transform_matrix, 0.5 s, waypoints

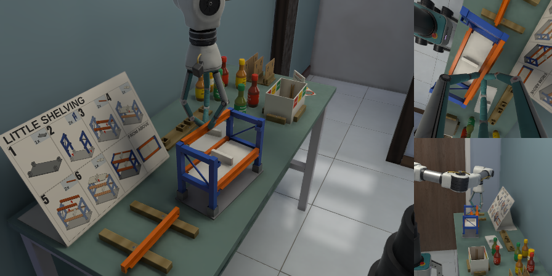R 529 -54 172, -3 1 -100, 99 -12 -3, 6, tips 0 -14 199, 5 5 198, -5 5 198. Base. Camera 126 614 636, 43 -72 -55, -86 -51 0
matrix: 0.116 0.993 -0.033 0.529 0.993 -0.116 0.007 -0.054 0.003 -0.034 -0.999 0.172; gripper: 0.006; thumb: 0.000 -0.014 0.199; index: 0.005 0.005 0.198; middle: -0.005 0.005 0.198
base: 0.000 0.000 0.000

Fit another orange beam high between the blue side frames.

matrix: 0.116 0.993 -0.033 0.529 0.993 -0.116 0.007 -0.054 0.003 -0.034 -0.999 0.169; gripper: 0.009; thumb: 0.000 -0.015 0.199; index: 0.007 0.006 0.197; middle: -0.006 0.006 0.198
